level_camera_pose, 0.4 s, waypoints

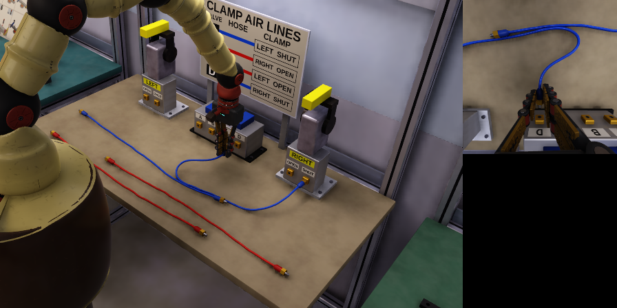R 33 973 1302, 0 100 -1, -80 0 60, 15. Base. Camera 1901, 3 60 80, 100 -5 0
R508743575500600499420500560015 B500500500

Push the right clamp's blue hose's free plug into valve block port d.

R512744580500600499420500560000
